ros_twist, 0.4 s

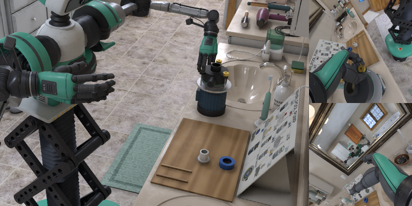R 425 -333 585, 31 95 -4, 95 -31 6, 96, tips 15 -12 123, 21 106 124, 4 106 125, -13 107 122, -28 104 102. L 358 520 227, -2 1 -100, -30 95 2, 24, tips 15 -28 124, 25 -65 126, 6 -67 126, -10 -43 56, -22 -42 51. Base. Camera 1015 -1106 1077, -41 75 -51, 87 50 4

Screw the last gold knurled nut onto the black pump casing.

right_twist: {linear: {x: 0.000, y: 0.000, z: 0.000}, angular: {x: 0.00, y: 0.00, z: 0.00}}
right_gripper: {position: 0.096}
right_thumb: {thumb_x: 0.000, thumb_y: 0.000, thumb_z: 0.000}
right_index: {index_x: 0.000, index_y: 0.000, index_z: 0.000}
right_middle: {middle_x: 0.000, middle_y: 0.000, middle_z: 0.000}
right_ring: {ring_x: 0.000, ring_y: 0.000, ring_z: 0.000}
right_little: {little_x: 0.000, little_y: 0.000, little_z: 0.000}
left_twist: {linear: {x: 0.000, y: -0.003, z: -0.002}, angular: {x: 0.02, y: -0.01, z: 2.00}}
left_gripper: {position: 0.032}
left_thumb: {thumb_x: 0.000, thumb_y: 0.004, thumb_z: 0.000}
left_index: {index_x: -0.001, index_y: -0.005, index_z: -0.001}
left_middle: {middle_x: 0.000, middle_y: -0.005, middle_z: -0.001}
left_ring: {ring_x: 0.001, ring_y: 0.004, ring_z: 0.018}
left_little: {little_x: 0.000, little_y: 0.004, little_z: 0.013}
cmd_vel: {linear: {x: 0.000, y: 0.000}, angular: {z: 0.000}}
